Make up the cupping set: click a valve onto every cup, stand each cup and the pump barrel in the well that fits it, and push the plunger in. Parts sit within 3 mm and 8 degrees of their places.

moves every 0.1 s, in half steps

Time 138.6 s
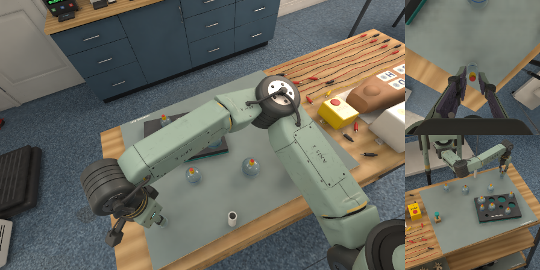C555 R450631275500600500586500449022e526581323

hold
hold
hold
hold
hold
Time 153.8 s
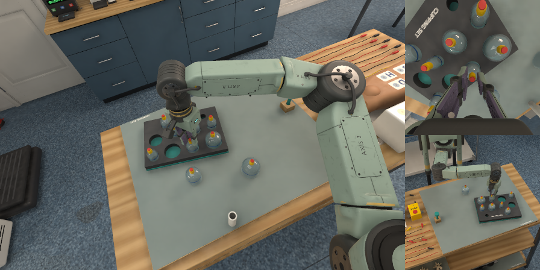C555 R472630335500600500586500449024e561581331

hold
hold
hold
R500498500
R500486500
R503468498
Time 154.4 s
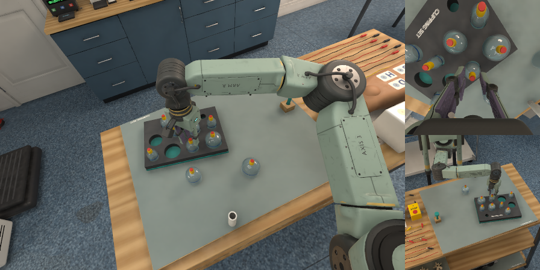C555 R472628335500600500586500449031e561581331

R516450492
R532442487
R556454476
R578472466
R591484460
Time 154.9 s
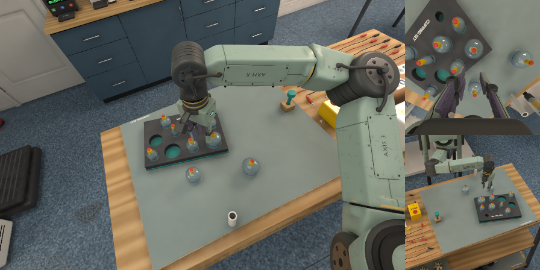C555 R486617328500600501586501449031e572575328

R593488459
R596492457
R593496457
R592506458
R588516460
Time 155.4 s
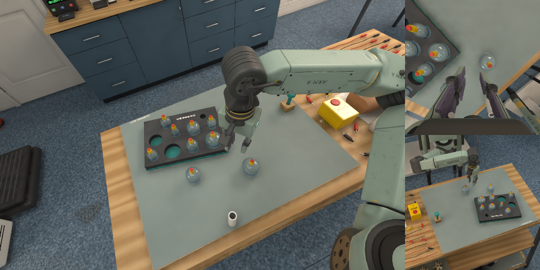C555 R511616317499600501586501449031e596576322

R572530468
R548540479
R524540489
R508530497
R502516499
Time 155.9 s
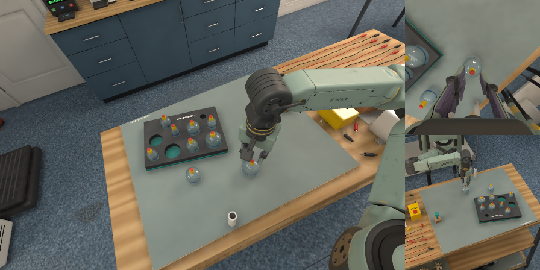C555 R520625313500600500586500449031e608583318

hold
hold
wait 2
R498510501
R498520501
R500526500
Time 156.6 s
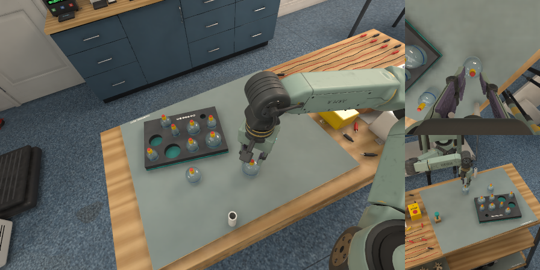C555 R520627313500600500586500449031e608584318

R502526499
R500520500
R500514500
R500506500
hold
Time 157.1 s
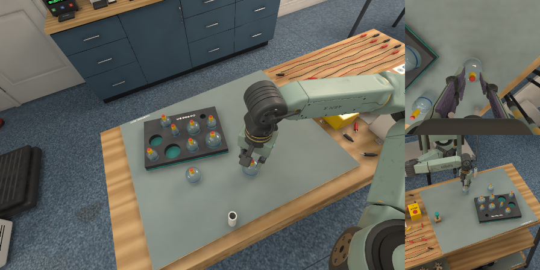C555 R520632313500600500586500449031e608586319

R500500500500500500469
hold
hold
hold
hold
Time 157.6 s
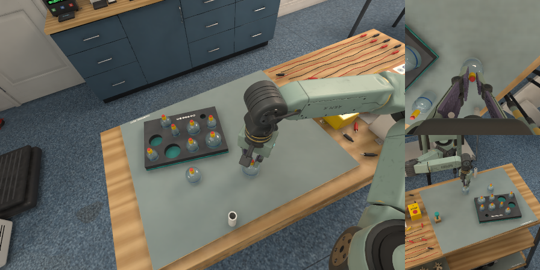C555 R520632313500600500586500449013e608586319

hold
hold
hold
R500498500
R498484501
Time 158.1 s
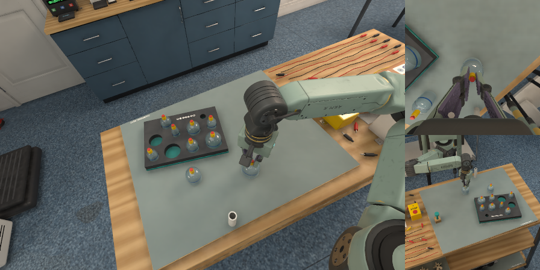C555 R520632313500600500586500449013e608586319

R494468502
R474450507
R452436514
R432438520
R418446524
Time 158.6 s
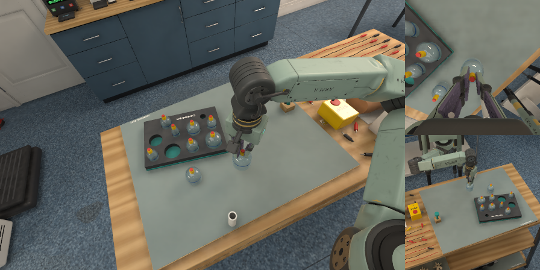C555 R510618316500600500586499449012e598578322

R412456526
R406460527
R406468527
R406472527
R404476528
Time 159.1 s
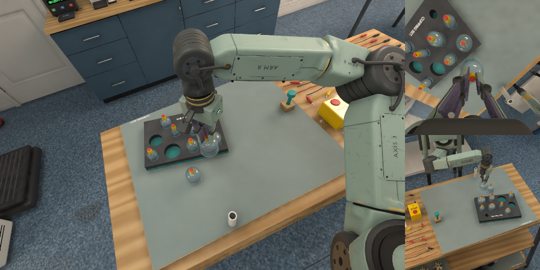C555 R485608323501600499586499449012e572570326

R402482530
R401494531
R404508528
R416532525
R431552523
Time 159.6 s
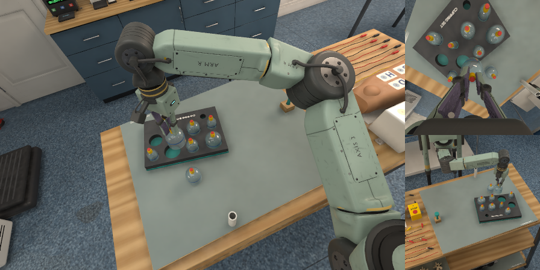C555 R460608330501600499586499449012e546571325

R455568515
R477570508
R493554504
R498536501
R500516500
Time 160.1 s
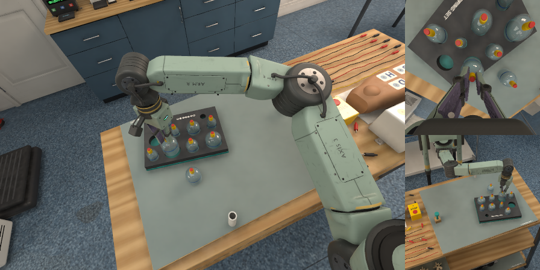C555 R454623333500600500586500449012e542578327

hold
hold
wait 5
R500502500
R500504500
R500506500
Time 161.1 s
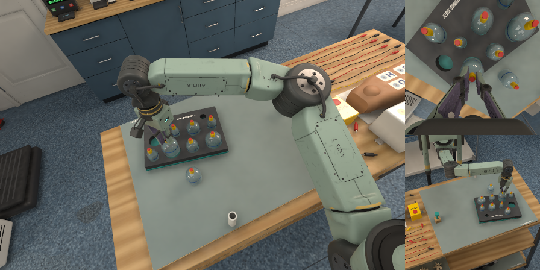C555 R454624333500600500586500449012e542579327

R500508500
R500508500
R500510500
R500508500
R500506500
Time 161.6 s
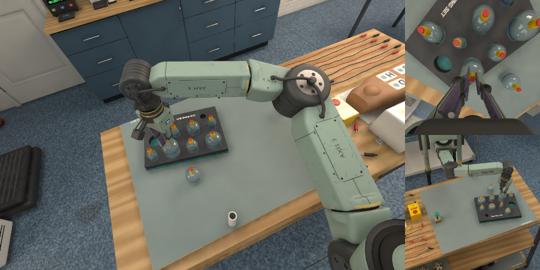C555 R454626333500600500586500449012e542580328

hold
R500500500
hold
R500500500
R500506500
R500514500
R500516500
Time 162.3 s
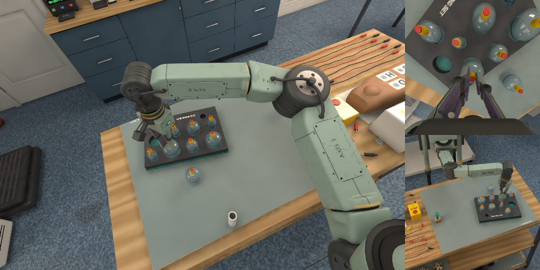C555 R454628333500600500586500449012e543580328

R500514500
R500510500
R500506500500502500518
R500502500
R501502502500500500500
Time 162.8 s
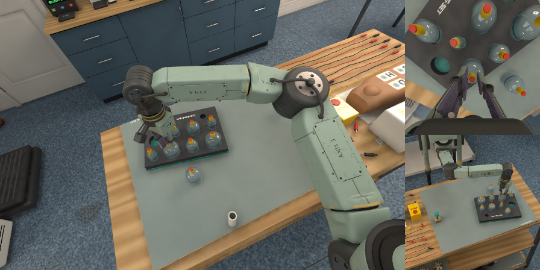C555 R454630333500600500586500448024e543581329

hold
R500500500
hold
R499496498
R500484500
R503468498
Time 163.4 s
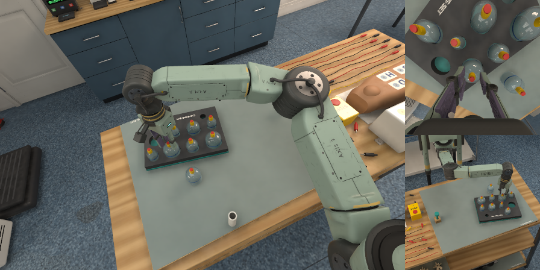C555 R454629333500600500586500449031e543581328

R512450485
R524444470
R540454451
R555474434
R561490425e560476497
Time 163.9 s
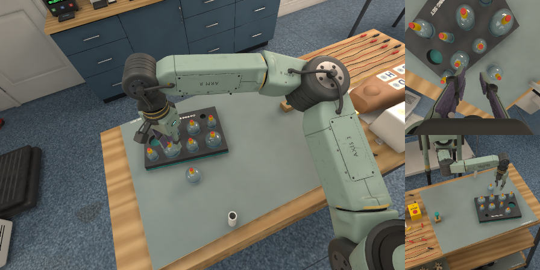C555 R462617322500600500586500449031e551574327

R561504425e557486499
R551522439e539522513
R537536457e522540519
R518538479e511532514
R506530491
